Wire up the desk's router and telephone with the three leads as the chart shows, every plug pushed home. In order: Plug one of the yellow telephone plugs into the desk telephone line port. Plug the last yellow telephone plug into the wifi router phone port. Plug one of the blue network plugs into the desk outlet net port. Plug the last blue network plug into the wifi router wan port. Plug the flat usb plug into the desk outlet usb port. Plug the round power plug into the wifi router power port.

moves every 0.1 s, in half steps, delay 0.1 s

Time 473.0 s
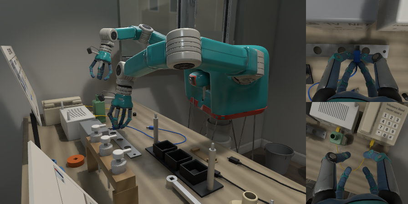C515 R434538510478594474487524596045t500471623i529500624m500529623r471500623e488483583 L467574443481598489404484523016t500517623i518500623m500488622r489500622e523502396

hold
hold
L488496495500502500500
L472496488
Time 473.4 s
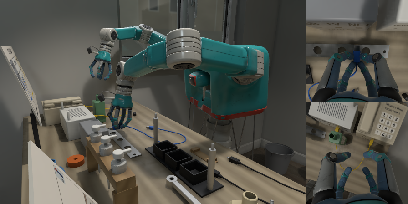C515 R434538511478594474487524596045t500471623i529500624m500529623r471500623e488483584 L467574442481598489404484524016t500517623i518500623m500488622r489500622e523502396

L469496486
L474496487500502500500
L482496489
L489498493
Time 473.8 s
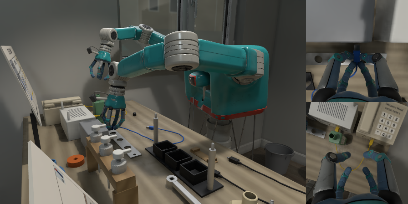C515 R434538511478594474487524596045t500471623i529500624m500529623r471500623e488483584 L460574439482598489404485525016t500517623i518500623m500488622r489500622e522504398

L493498495
L495496496
hold
hold
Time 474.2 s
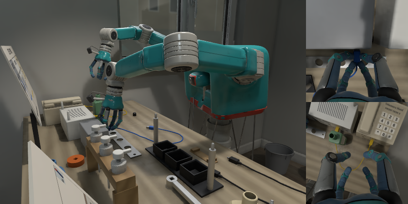C515 R434538511478594474487524596045t500471623i529500624m500529623r471500623e488483584 L459574438482598489404485525016t500517623i518500623m500488622r489500622e522504398

Lt500492497i489500496m500509496r509500496
Lt500492496i488500495m500510495r510500495
L499498498t500491496m500511494r511500494
L496498498498500504500t500492496m500510495r510500495
L494496497497500506500i489500496m500509496r509500496
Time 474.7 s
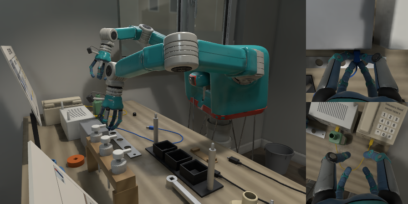C515 R434538511478594474487524596045t500471623i529500624m500529623r471500623e488483584 L458574438481597488405484525015t500517623i518500623m500489622r490500622e522504398

L493494495494500510500t500493497i490500496m500508496
L492494493490500515500r508500496
L490492494488500519500m500508496
L489490493490500519500i491500496
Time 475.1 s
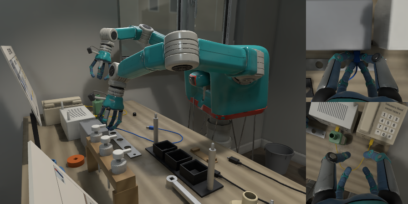C515 R434538511478594474487524596045t500471623i529500624m500529623r471500623e488483584 L457574438472595483406477527015t500517623i518500623m500488622r489500622e522503398

L485490490493500516500t500494497m500507496
L485492490494498510500
L488496491
Lr508500496
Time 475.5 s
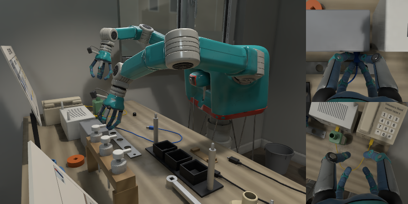C515 R434538511478594474487524596045t500471623i529500624m500529623r471500623e488483584 L456573437466592480408472527014t500515622i517500623m500488622r488500623e522502398

L489496493m500508497
Lt500497499r509500496
L495498496
L500498500
L503500501
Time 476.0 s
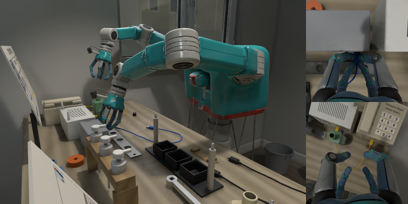C515 R434538511478594474487524596045t500471623i529500624m500529623r471500623e488483584 L456573437466592479408472527013t500515622i517500623m500488623r488500623e522502398

L505500501
hold
L504500502i494500497m500505497r507500497
Lm500506497
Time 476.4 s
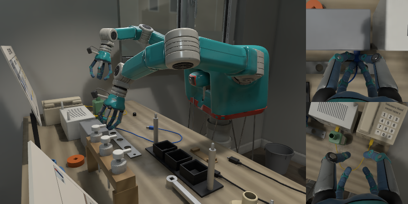C515 R434538511478594474487524596045t500471623i529500624m500529623r471500623e488483584 L457573437465591479408471527013t500515622i516500623m500489622r489500623e522502398

Lt500496498i493500497r508500496
Lt500497499i495500498m500505498r506500497
L504498502t500499499i498500499m500501499r502500499
L505496504t500501500i501500500m500499500r499500500
L506494503t500503500i502500500m500497500r497500500
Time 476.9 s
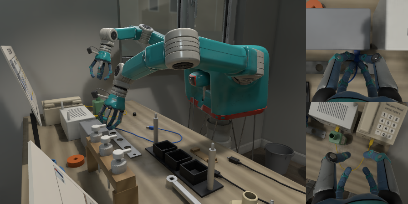C515 R434538511478594474487524596045t500471623i529500624m500529623r471500623e488483584 L457573437465591479408471527013t500515622i517500623m500489622r489500623e522502398

L507492505t500504500i504500500m500496500r496500500
L507486505t500505500i505500500m500495500r495500500
L514480508500502500500t500512501i512500501m500485501r484500501
L530472515501506497500i510500501m500485501r484500501
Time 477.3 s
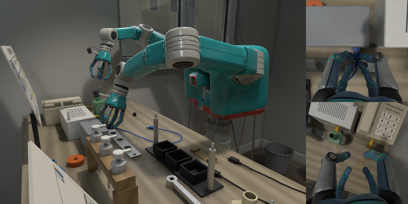C515 R434538511478594474487524596045t500471623i529500624m500529623r471500623e488483584 L459572438466592479408471527021t500519622i520500623m500485622r485500622e523501397

L548468523504514495500
L568470530505528493500e525470479
L580474534504540491500m500497500
L583482535504548491500
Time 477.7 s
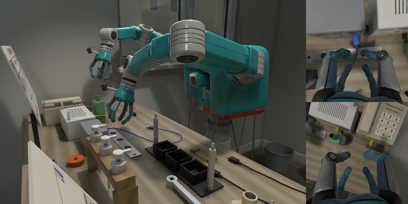C515 R434538511478594474487524596045t500471623i529500624m500529623r471500623e488483584 L468567443466593485411474537044t500529623i529500624m500472623r471500623e527496394

L581490532501552490500
L579498528501552490500
L577502529501552490500
R503498501 L578514531500552488500
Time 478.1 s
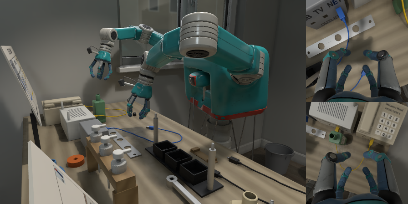C515 R434538511478594474487524596045t500471623i529500624m500529623r471500623e488483584 L486565450470595499430479568045t500529623i529500624m500471623r470500623e532494388

L574526531498548489500e500506496
L557534522499534491500
L537532516499518494500
L518520508
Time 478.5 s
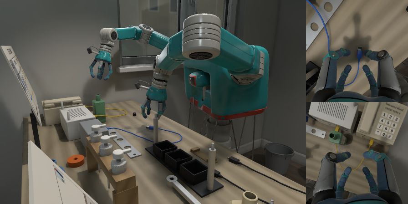C515 R434538511478594474487524596045t500471623i529500624m500529623r471500623e488483584 L501570456478597507455484588045t500529623i529500624m500471623r470500623e533495387

L506504503500502500500
hold
hold
L500516500t500496500i494500499m500504500r505500499
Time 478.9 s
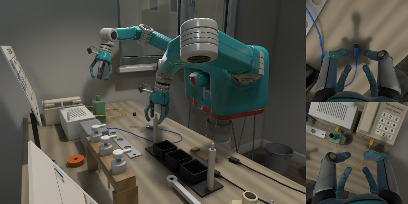C515 R434538511478594474487524596045t500471623i529500624m500529623r471500623e488483584 L503573458479598507458484590045t500529623i529500624m500471623r470500623e532497387

L500534500500502500500t500495500r506500499
L502538499t500495500i494500500m500505500r506500500
L503532501t500495500i495500500m500505500r505500500
L501520502500500500500t500495500i495500500m500505500r504500500
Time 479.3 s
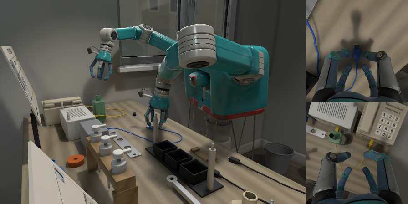C515 R434538511478594474487524596045t500471623i529500624m500529623r471500623e488483584 L503579457479598507459485590037t500525623i525500623m500474623r475500623e530501388

L500510500t500495500i495500500m500505500r505500500
L502504499t500495500i495500500m500504500r505500500
L502504499t500495500i495500500m500504500
L502506499t500500499i499500500m500503501r504500501
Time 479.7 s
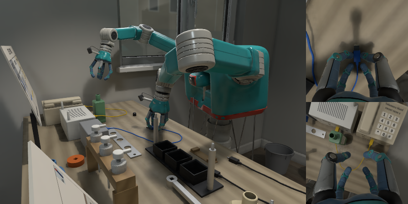C515 R434538511478594474487524596045t500471623i529500624m500529623r471500623e488483584 L503582458479598507459484590025t500519623i520500624m500480622r481500623e529503388

Lt500501500m500503501r504500501
Lm500503501
Lm500503501r504500501
Lm500503501r504500501
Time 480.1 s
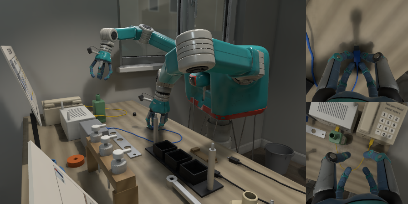C515 R434538511478594474487524596045t500471623i529500624m500529623r471500623e488483584 L503582458479598507459484590022t500520623i520500624m500484622r486500623e529504388

Lm500503501r500500501
Lt500499499i498500499m500500501r499500500
L498486501t500495498i493500497m500504498r505500498
L499460503500496500500t500491496i488500494m500508495r510500495e505472504
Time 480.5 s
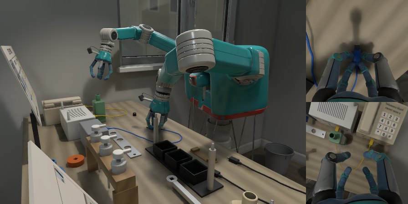C515 R434538511478594474487524596045t500471623i529500624m500529623r471500623e488483584 L503582458480598508459485590019t500520624i520500624m500488623r488500623e529504388

L490436511500486500500t500490496i485500494m500512493r514500493e503456512
L474428520500476500500t500493497i489500495m500508495r509500495
L453442527500466500500t500494498i491500497m500507497r508500496
L439460534498460501500i491500496
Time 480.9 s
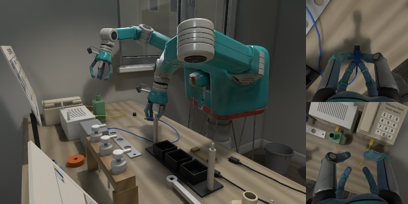C515 R434538511478594474487524596045t500471623i529500624m500529623r471500623e488483584 L499570460479598505447484584016t500518623i517500623m500488622r489500622e528495393

L433478537498456501500
L431486536500454500500i490500496
L429492532500454500500
L428496531499456503500
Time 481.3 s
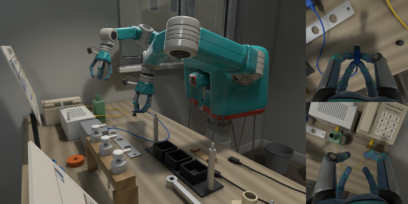C515 R434538511478594474487524596045t500471623i529500624m500529623r471500623e488483584 L486566467479598498425485564016t500518623i518500623m500488622r489500622e522495402

L421502527499458503500
L416508519498460501500t500493497i489500495m500509496r510500495e473516564
L415522501500468500500m500508496r509500496
L417532484501478502500t500492497i488500495m500509495r510500495
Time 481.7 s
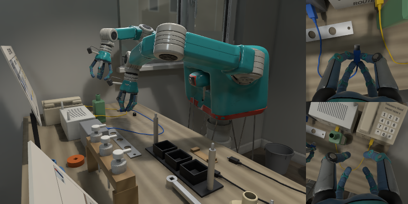C515 R434538511478594474487524596045t500471623i529500624m500529623r471500623e488483584 L468567473481598491408486537016t500518623i518500623m500488622r489500622e515498417

L432534475499486503500t500491496i487500494m500511494r512500494
L451526480499492503500i486500494r513500493
L473512490i487500494r512500494
L493502495t500493497i490500496m500508496r508500496
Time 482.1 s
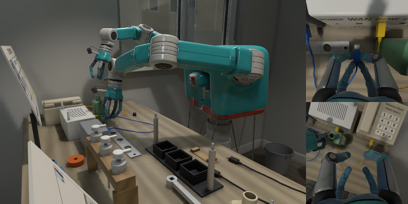C515 R434538511478594474487524596045t500471623i529500624m500529623r471500623e488483584 L452574468482598489404485525015t500517623i517500623m500489622r490500623e511506424

hold
hold
L485496495502498499500
L472496488502496496500
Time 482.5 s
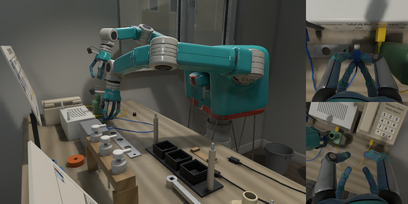C515 R434538511478594474487524596045t500471623i529500624m500529623r471500623e488483584 L452574468481598489404485525016t500517623i517500623m500489622r489500623e511506423

L470498488
L475498489
L482496489
L489496493
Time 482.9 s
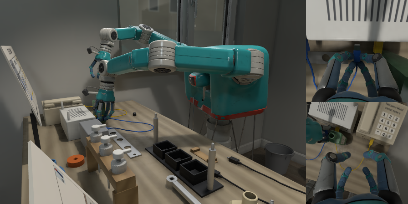C515 R434538511478594474487524596045t500471623i529500624m500529623r471500623e488483584 L445574465484598490404486523016t500517623i517500623m500489622r489500623e510509427

L493496495
L494496497
hold
Li489500495r509500495
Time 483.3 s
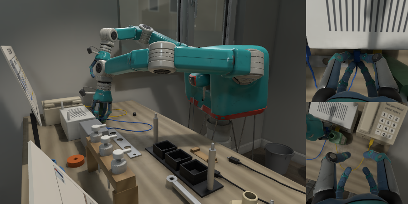C515 R434538511478594474487524596045t500471623i529500624m500529623r471500623e488483584 L443574464484598490404486523015t500517623i517500623m500489622r489500623e510510428

Lt500492496i487500494m500509495r511500494
Lt500491496i486500494m500511495r512500494
L499496498
L495496496498500504500t500492496i488500494m500509495r510500494
L494496494495500507500t500493497i488500495m500508496r510500495
L492494493494500513500i489500495r509500495
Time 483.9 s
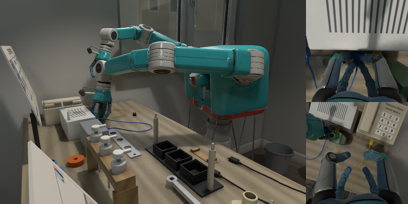C515 R434538511478594474487524596045t500471623i529500624m500529623r471500623e488483584 L443574464482598488404485524014t500517623i517500623m500490622r490500622e510509428

L490492492493500516500m500507496
L490490492489500518500i490500495
L488490491488500519500m500507497r509500496
L485490490491498517500t500494497
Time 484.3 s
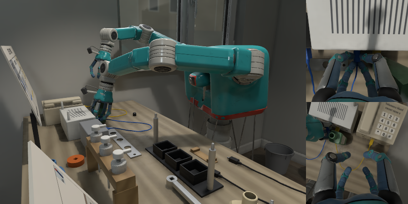C515 R434538511478594474487524596045t500471623i529500624m500529623r471500623e488483584 L442574464473595483406478525015t500517623i517500623m500489622r489500622e511508427

L483490487495498512500
L486494487
L488496491i491500496r509500495
hold
hold
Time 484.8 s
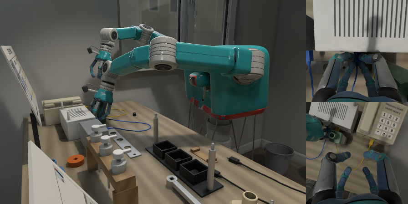C515 R434538511478594474487524596045t500471623i529500624m500529623r471500623e488483584 L441573463468593480407473525013t500515622i517500623m500488623r488500623e511506426

L494496494
L501498497
L503500501
L505500501
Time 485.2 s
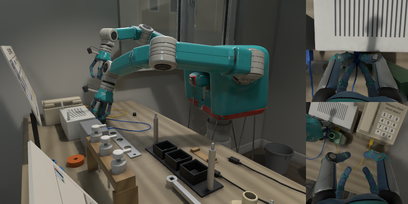C515 R434538511478594474487524596045t500471623i529500624m500529623r471500623e488483584 L441573463467592480407472525013t500515622i516500623m500489622r488500623e511506426

hold
Lt500497499i493500498m500505498r506500498
Lt500496498i492500497m500505497r507500497
Lm500506497
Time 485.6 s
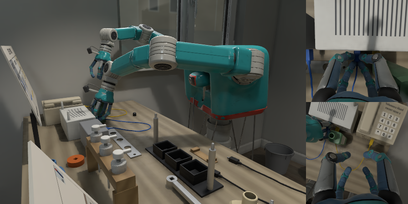C515 R434538511478594474487524596045t500471623i529500624m500529623r471500623e488483584 L442573463467592480407472525013t500515622i516500623m500489622r489500623e511506426

Lt500497499i494500498m500505498r506500498
L504498502t500499499i498500499m500501499r502500499
L504496502t500501500i501500500m500499500r499500500
L506494503t500503500i502500500m500497500r497500500
L507492505t500504501i504500500m500496501r496500500
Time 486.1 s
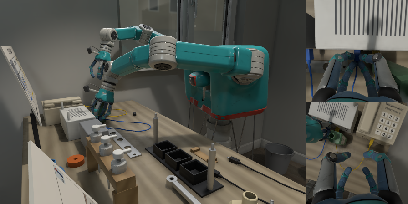C515 R434538511478594474487524596045t500471623i529500624m500529623r471500623e488483584 L442573463467592480407472525014t500516622i517500623m500489622r489500623e511505426

L509486504t500505500i505500500m500495500r495500500
L515478505500502500500t500504501i505500500m500491501r491500500
L529462502501508497500m500492500r492500500
L545446497503514494500t500502501
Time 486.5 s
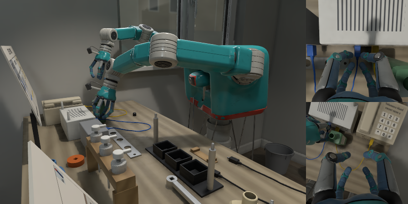C515 R434538511478594474487524596045t500471623i529500624m500529623r471500623e488483584 L446569464467592481408473528027t500521623i522500623m500481623r481500623e512502423

L564432479504524491500m500496500
L579428461506532490500r498500500
L587436442505534488500
L589446430505536488500e570462397
